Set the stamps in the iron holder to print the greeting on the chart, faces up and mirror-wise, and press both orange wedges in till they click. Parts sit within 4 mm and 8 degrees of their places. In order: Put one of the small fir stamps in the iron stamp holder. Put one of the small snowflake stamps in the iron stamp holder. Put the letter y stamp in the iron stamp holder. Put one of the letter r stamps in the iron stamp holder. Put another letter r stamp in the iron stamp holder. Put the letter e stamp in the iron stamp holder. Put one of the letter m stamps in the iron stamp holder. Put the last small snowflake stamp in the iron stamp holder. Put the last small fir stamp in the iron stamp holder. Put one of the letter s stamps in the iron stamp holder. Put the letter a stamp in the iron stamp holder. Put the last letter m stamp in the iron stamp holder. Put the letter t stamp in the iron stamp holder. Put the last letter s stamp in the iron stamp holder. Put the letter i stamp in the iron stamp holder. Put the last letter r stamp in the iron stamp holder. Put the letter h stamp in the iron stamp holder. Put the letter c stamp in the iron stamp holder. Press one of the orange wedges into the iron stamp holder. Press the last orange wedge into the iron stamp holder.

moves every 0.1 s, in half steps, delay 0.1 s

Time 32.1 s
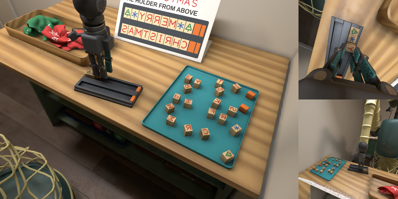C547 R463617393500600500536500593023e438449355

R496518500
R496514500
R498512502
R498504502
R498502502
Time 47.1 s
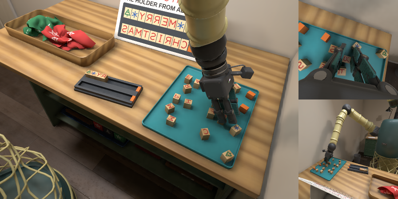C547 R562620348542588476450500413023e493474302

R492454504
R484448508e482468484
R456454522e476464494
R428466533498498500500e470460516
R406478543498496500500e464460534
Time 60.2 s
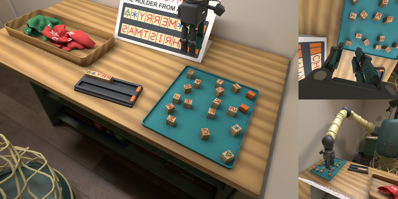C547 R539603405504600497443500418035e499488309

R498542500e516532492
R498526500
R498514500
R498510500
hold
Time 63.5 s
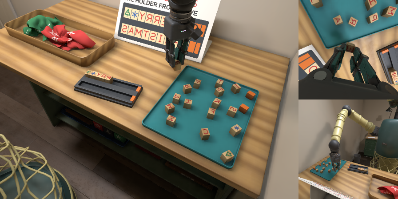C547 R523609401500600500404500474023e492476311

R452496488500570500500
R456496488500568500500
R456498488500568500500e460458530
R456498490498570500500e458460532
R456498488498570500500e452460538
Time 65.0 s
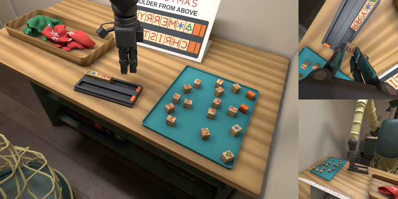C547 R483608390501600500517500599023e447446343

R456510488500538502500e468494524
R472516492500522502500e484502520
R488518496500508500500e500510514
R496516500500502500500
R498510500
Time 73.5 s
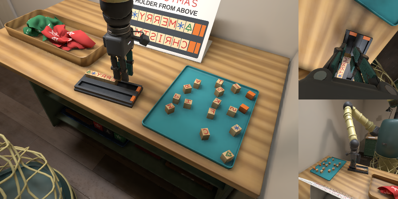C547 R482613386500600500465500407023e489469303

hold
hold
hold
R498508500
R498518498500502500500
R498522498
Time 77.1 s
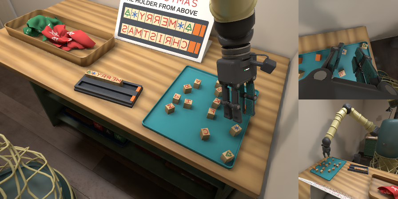C547 R566607338523588459413499450035e493474297

R516520492
R506516498
R500510500
hold
hold
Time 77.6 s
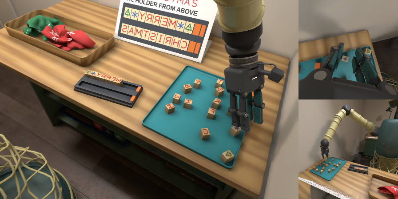C547 R568611337523588458413500450035e494476299

hold
R500510502
R500522502
R500530502
R500532500e512522506
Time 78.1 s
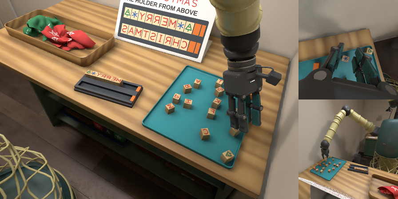C547 R569615337523588458413500451035e495478301

R498530500e510520504
R498522500e506514506
R498512502e504508504
R498506502500500500483
hold
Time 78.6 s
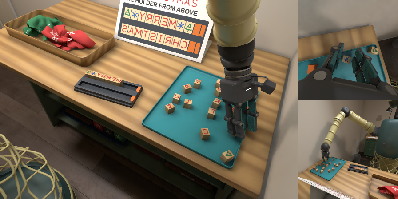C547 R568620337524588458413500450033e497482302

R500502500
hold
hold
R498502500500500500494
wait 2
R500484500
R498466500
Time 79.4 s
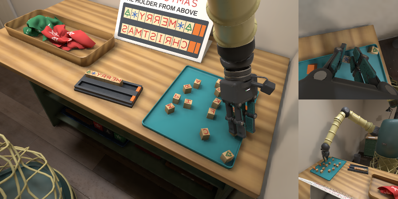C547 R568620337523588458413500450023e497481302

R490450506500498500500
R476446514500494500500e478460490
R448452532498490500500e472454500
R418466547498484500500e466450516
R397480557500478500500e460448530
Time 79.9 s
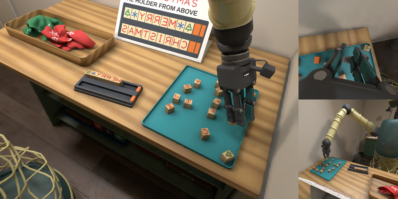C547 R560608342526588460416500445023e490470301

R389488563500476500500e460454536
R385494565500472502500e460460540
R385498565500470502500e460464542
R385500563500468502500e460468544
R385500565500468502500e460470548
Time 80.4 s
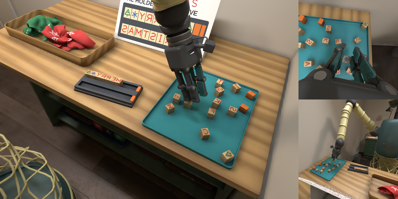C547 R529606359537587468434500425023e478458313

R385500565500470502500e458474552
R387500565500472502500e458478552
R389500565502474502500e458482554
R393502561502476502500e458486554
R410506553500482500500e466496550
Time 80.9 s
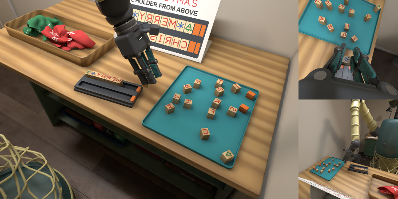C547 R498606377544588479457500410023e465452329

R430512541500490500500
R460518524500494502500
R484520510
R496516504
R500510502
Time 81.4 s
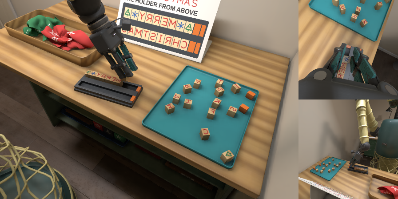C547 R485610385545588482464499407023e461454338

R500504502
hold
hold
R498510500
R498520500
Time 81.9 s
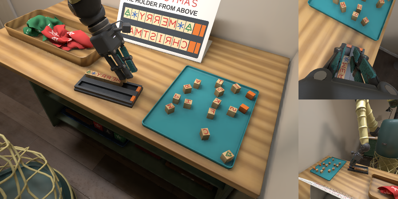C547 R484612385545588482464500407023e462455339

R498524500
R498522500
R496520500e510516512
R496518502
R498512502
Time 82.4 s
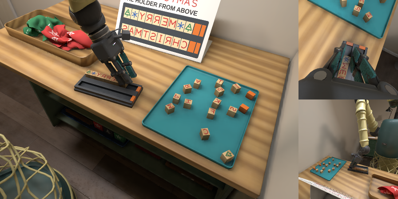C547 R484618385545588482464500407023e463459343

R498508502
R498506500
hold
hold
hold
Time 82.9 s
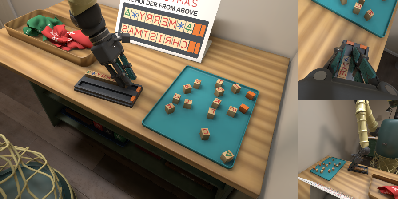C547 R484619385545588482464500407023e464460344

R500500502500502500512
R500496502
R500484500
R502470496
R514456484500504500500
R534448466500510500500e507468436
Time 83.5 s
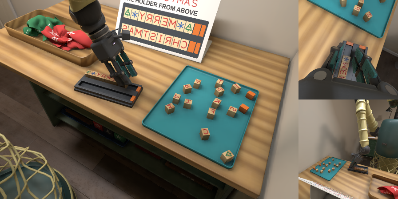C547 R484614385545588482463500407035e462455339

R561456443500516500500e523476422
R583472425500522500500e531486420
R591486417500526500500e535496426
R593492415500528500500e535504430
R593496413500532500500e537510434
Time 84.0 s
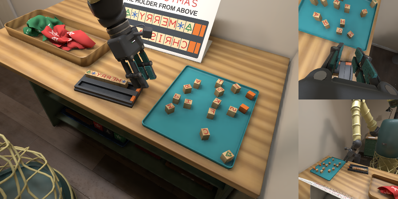C547 R504606366540588474446500416035e471452318

R593498413498534498500e537516436
R595500413498534498500e537520440
R595500415498532498500e533520440
R593498413498530498500e531522442
R591500413500530500500e531524444
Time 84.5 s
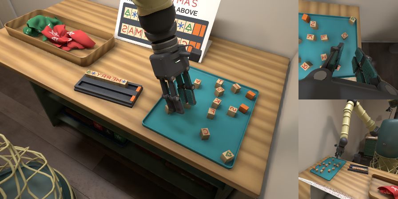C547 R530606342530588463422500437035e481458299

R591500417500528500500e530526446
R587502423498522498500e528528452
R571506435498516498500e522526464
R552510450500510498500e518524476
R530514472e514518492
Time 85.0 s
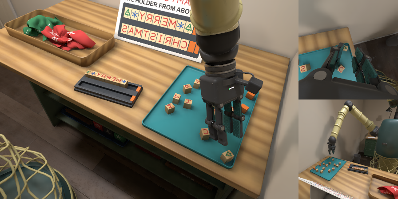C547 R553607320521588457411499455035e488465287

R514518490498502498500e510514504
R502516498
R500508502
R500502502
hold
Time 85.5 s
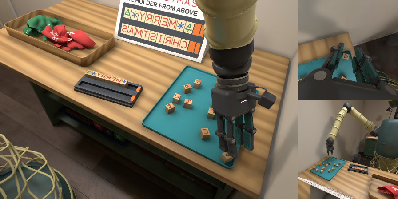C547 R556610318521588456410500457035e490468288

hold
hold
R498510500
R498520500
R500530500
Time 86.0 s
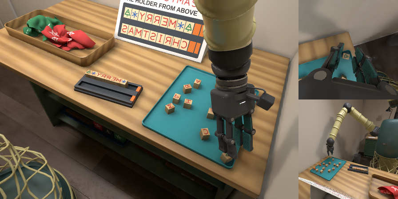C547 R556613318521588456410500457035e491469289

R500532500
R500528500
R498520502
R498512502
R498506500502500500483
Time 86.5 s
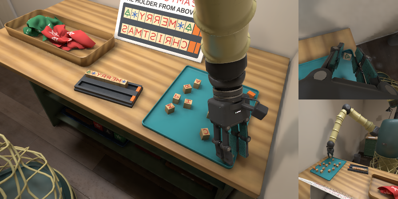C547 R556620318521588456410500457035e493473292

R498504500
R500502500500500500500
R500502500
hold
R498502500500500500494
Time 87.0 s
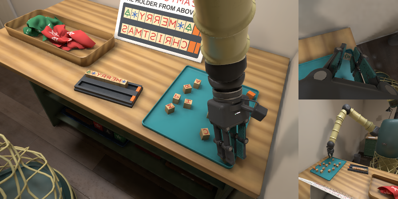C547 R556620318521588457410500457023e493473292

hold
R498500500
R498486500e496494488
R498468500e490484482
R492450506500508500500e484474488
R482444518500518500500e482472500
R458454542498534500500e484478524
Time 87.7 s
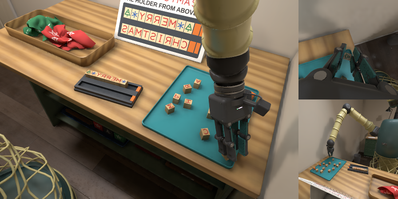C547 R555612319519588456408500460023e490468289

R435468561498552500500e488488546
R425482569500564500500e492498554
R425490569500572502500e498506550
R427496565500574502500e502510542
R431498563500574502500e504510532
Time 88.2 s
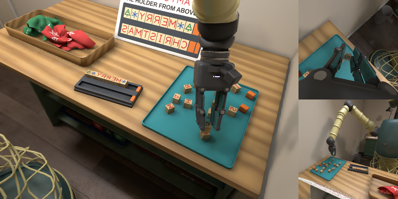C547 R537606335494588452401501514023e487467302

R433500561500574502500e502510524
R435500561500574502500e502508516
R435502559500574500500e500504510
R437500559502576500500
R437500561502576502500
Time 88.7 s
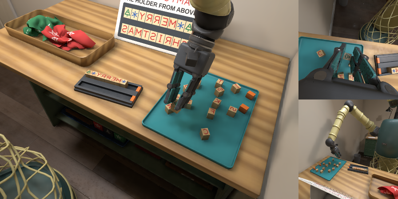C547 R519606352465588467433501575023e487467307

R435500563502574502500
R433502565502574500500
R429500567502574500500
R425498571502574500500
R423500575500570500500e482478504
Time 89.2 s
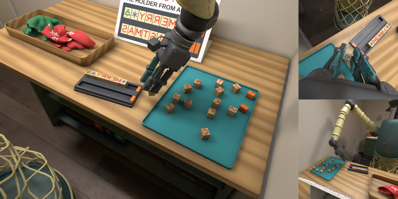C547 R501606370452588498497500600023e482462309

R431506567500556500500e486484510
R446510554502540500500e490492514
R466516534502524500500
R484520516502510500500
R494518506
